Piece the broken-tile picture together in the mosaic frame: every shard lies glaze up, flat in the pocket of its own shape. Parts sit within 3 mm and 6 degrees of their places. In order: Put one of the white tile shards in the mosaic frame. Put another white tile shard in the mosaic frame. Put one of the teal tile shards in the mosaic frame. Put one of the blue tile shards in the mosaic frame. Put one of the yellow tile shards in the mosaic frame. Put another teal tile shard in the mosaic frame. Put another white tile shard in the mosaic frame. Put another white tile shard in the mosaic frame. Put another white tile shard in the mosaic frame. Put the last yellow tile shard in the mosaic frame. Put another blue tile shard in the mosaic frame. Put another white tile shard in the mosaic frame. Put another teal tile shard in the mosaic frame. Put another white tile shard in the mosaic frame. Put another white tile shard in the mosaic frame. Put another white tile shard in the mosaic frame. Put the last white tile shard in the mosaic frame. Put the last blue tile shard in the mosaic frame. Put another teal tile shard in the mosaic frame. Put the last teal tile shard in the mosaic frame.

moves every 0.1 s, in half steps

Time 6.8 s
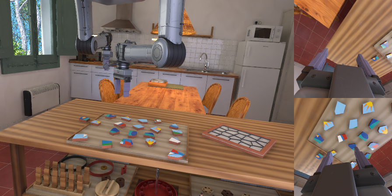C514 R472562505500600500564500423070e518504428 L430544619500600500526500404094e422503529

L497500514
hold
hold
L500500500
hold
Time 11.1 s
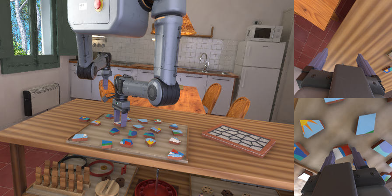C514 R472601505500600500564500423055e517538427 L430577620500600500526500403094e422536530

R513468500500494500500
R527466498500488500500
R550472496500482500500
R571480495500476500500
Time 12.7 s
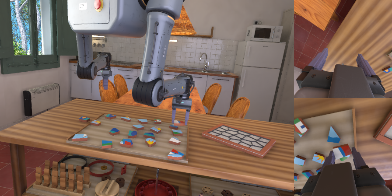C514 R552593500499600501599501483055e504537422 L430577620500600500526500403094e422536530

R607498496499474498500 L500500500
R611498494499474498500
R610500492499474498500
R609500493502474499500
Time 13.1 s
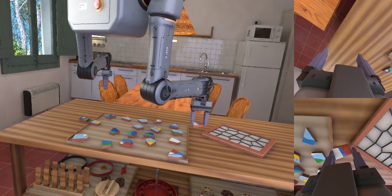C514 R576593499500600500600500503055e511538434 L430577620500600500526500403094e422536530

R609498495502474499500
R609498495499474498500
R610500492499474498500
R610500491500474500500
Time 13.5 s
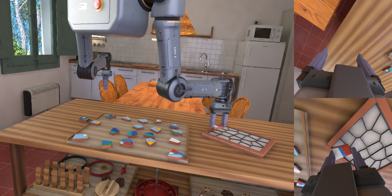C514 R601593497499600500597501523055e526536444 L430577620500600500526500403094e422536530

R609502493500476500500
R609502493499476498500
R598504493501474497500
R583506494501474497500
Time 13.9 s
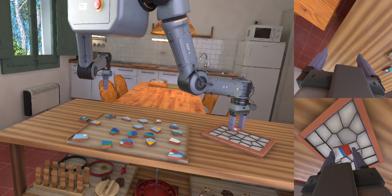C514 R621594496500600500592500540055e547530449 L430577620500600500526500403094e422536530

R559506497500480500500
R538504499500484500500
R519502499
hold
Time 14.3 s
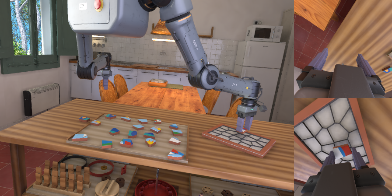C514 R631595496500600500586500550055e557524450 L430577620500600500526500403094e422536530

hold
hold
R499512503500498500500
R500524504
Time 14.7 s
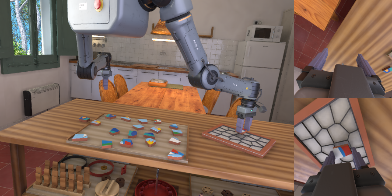C514 R630596496500600500586500551055e557524449 L430577620500600500526500403094e422536530

R499526503
R500522500
R500516500
R500508500500500500510
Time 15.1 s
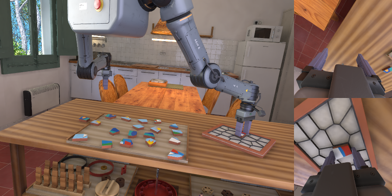C514 R630601496500600500586500551055e559523449 L430577620500600500526500403094e422536530

R501502502500500500506
hold
R500500500
hold
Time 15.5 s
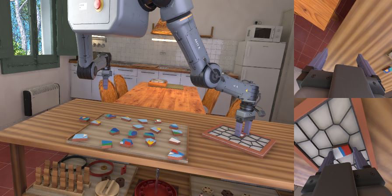C514 R630601496500600500586500551061e559523449 L430577620500600500526500403094e422536530

hold
R500498500
R500488500
R498480501
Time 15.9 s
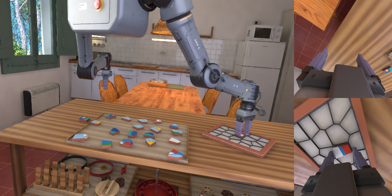C514 R630599496500600500586500551061e559523449 L430577620500600500526500403094e422536530

R500486500e486508503
R500496500e481510507
Re481508507
hold
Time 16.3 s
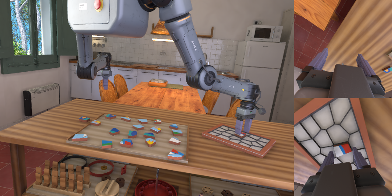C514 R630598496499600501586500551061e555525451 L430577620500600500526500403094e422536530

Re486504508
R495492498499498498500
R481480496500496500500
R465476487500492500500
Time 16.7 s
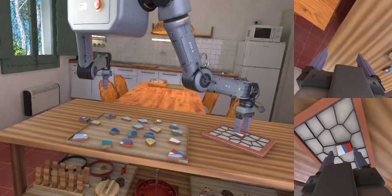C514 R629596496500600501585500552061e551527451 L430577620500600500526500403094e422536531

R446478482500486500500
R421488477500484500500
R406492471500484500500
R398496468498484501500
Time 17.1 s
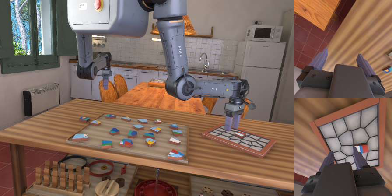C514 R610592490501600501578499563061e535535445 L430577620500600500526500403094e422536531

R396500469498484501500
R397502471501484502500
R396502469501484502500
R398502468500486500500
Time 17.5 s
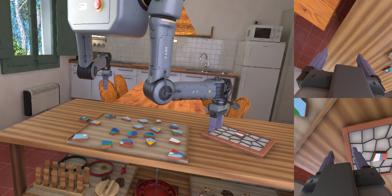C514 R587592483500600501570499572061e514538437 L430577620500600500526500403094e422536531

R398502468500486500500e412494443
R398502468498484501500
R396502469499484503500
R399504470501484502500
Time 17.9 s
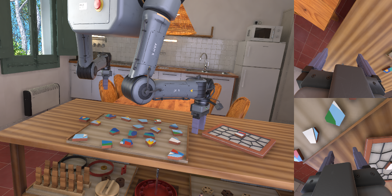C514 R564592476500600500561500580061e495535423 L430577620500600500526500403094e422536531

R399506470500484500500
R403508470500484500500
R415510472500484500500
R433510480501486502500
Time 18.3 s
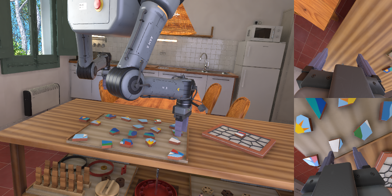C514 R544594469501600500550500586061e485528405 L430577620500600500526500403094e422536531

R455510487501488502500
R472508494
R490504495500498500500
hold
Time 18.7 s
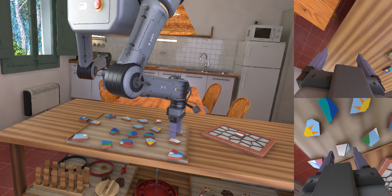C514 R539595468500600500547499589061e486525397 L430577620500600500526500403094e422536531

hold
hold
R503512501
R505526502500498500500
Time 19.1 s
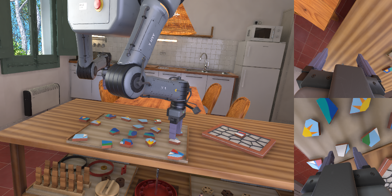C514 R539597468500600501546499589061e486526398 L430577620500600500526500403094e422536530

R505528502
R502524499
R499518498
R500510500
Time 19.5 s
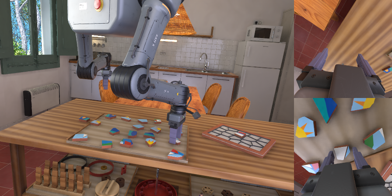C514 R540602468500600500546500589061e490526396 L430577620500600500526500403094e422536530

hold
hold
R500500500500500500482
hold
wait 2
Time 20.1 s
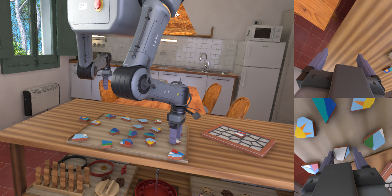C514 R540602468500600500546500589061e490527397 L430577620500600500526500403094e422536530

hold
hold
R500498500
R500486500
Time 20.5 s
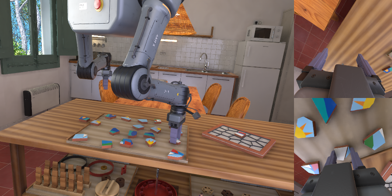C514 R540602468500600500546500589046e490527396 L430577620500600500526500403094e422536530

R500474500500502500496
R504468500498508501500
R511466502498516501500
R524472506500526500500
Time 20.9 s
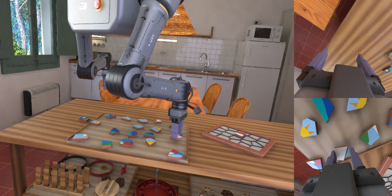C514 R541595468500600500552500586046e485526400 L430577620500600500526500403094e422536530

R533480509500532500500
R543486512500536500500
R548490514500536500500
R552496513500536500500
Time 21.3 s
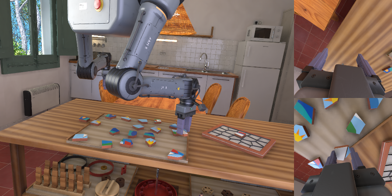C514 R550592471500600500572500569046e485530410 L430577620500600500526500403094e422536530

R552498513499536498500
R552500513499536498500
R552500513500536500500
R550500513500536500500
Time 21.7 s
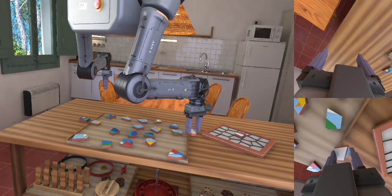C514 R561592474500600500589500547046e491534418 L430577620500600500526500403094e422536530

R550498513500536500500
R554498512500536500500
R552500513500536500500
R550500513499536498500
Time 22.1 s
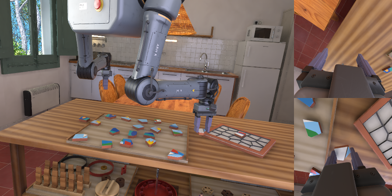C514 R571592476500600501597500524046e499536424 L430577620500600500526500403094e422536530

R552500513499536498500
R552498513500536500500
R552498513500536500500
R550500513500536500500
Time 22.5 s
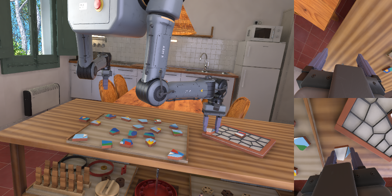C514 R584592480500600500600500492046e508538430 L430577620500600500526500403094e422536530

R550500513500536500500
R552498513500536500500
R552498513499536498500
R552500513499536498500
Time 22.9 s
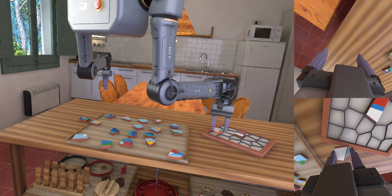C514 R596592482500600500594500465046e518538435 L430577620500600500526500403094e422536530

R550500513500536500500
R551500515500536500500
R552500513500536500500
R552502513500536500500
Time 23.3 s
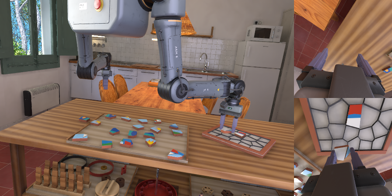C514 R607592485500600500580500440046e529536441 L430577620500600500526500403094e422536530

R550504513500536500500
R545508511499536498500
R538510509499534498500
R526510507500530500500
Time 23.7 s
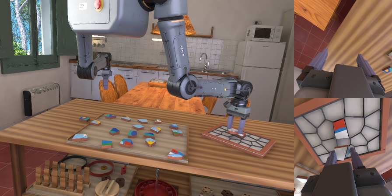C514 R617594488500600500561500420046e537534446 L430577620500600500526500403094e422536530

R519506506500522500500
R509504501500512500500
hold
hold
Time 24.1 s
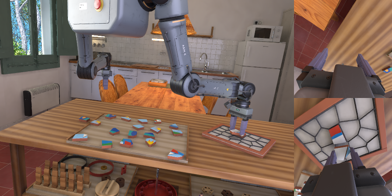C514 R619595488500600500551500414046e540532448 L430577620500600500526500403094e422536530

hold
R501510502
R498522501
R498524501
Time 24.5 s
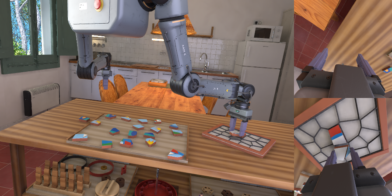C514 R619597489500600500551500414046e540532449 L430577620500600500526500403094e422536530

R500522500
R502514499
R500506500500498500510
R500502500502500499507
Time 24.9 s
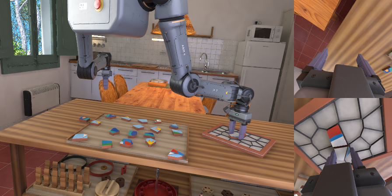C514 R619601489500600500552500415046e540532449 L430577620500600500526500403094e422536530

hold
R500500500500500500500
hold
hold
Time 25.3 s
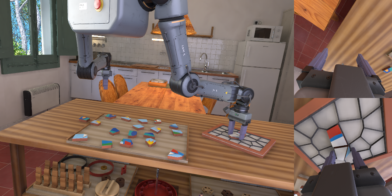C514 R619601489500600500552500414053e539532449 L430577620500600500526500403094e422536530

R500498500
R500488500
R498478501500498500509
R489472500500494500500
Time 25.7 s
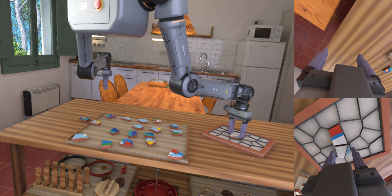C514 R619598489500600500553500415053e539533449 L430577620500600500526500403094e422536530

R474470499500488500500
R452476497500478500500
R433482498500472500500
R413490496500470500500
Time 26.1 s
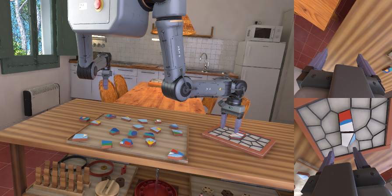C514 R607592488500600500567500426062e531536443 L430577620500600500526500403094e422536531

R401494497500470500500
R393498495498470501500
R394500497498470501500
R396502496501470502500
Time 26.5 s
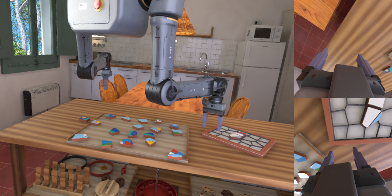C514 R584592487501600500582499443062e516538431 L430577620500600500526500403094e422536531

R396502496501470502500
R396500496500470500500
R396500496500470500500
R396502496501470502500
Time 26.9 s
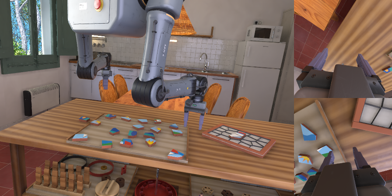C514 R560592486501600500593499464062e504536418 L430577620500600500526500403094e422536531

R394502497501470502500
R396500496500470500500e498482432
R396500496500470500500e514482435
R396500496501470502500e524482444
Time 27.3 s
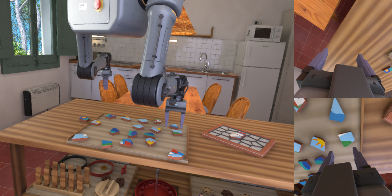C514 R540592486501600500599499483062e503532403 L430577620500600500526500403094e422536531

R397500498501470502500e534484455
R397500498500470500500e549488465
R397500498500470500500e558492478
R397500498501470502500e562496496
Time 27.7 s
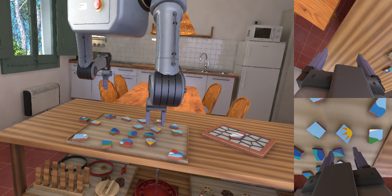C514 R513592484501600500600499510062e515529395 L430577619500600500526500403094e422536531

R395500499501470502500e561502513
R395502499500470500500
R397502498500470500500
R397504500501470502500
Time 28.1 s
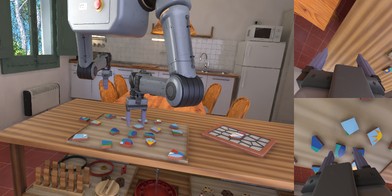C514 R490592483501600500595499532062e530531401 L430577620500600500526500403094e422536531

R397506500499468503500
R406508499498468501500
R421510500500470500500
R443510502500476500500
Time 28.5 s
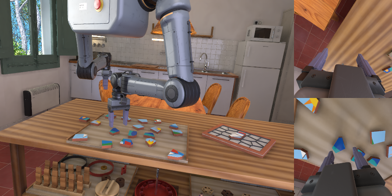C514 R471594483501600500585499553062e530534413 L430577620500600500526500403094e422536531

R463508503501482502500
R482504503501490502500
hold
hold
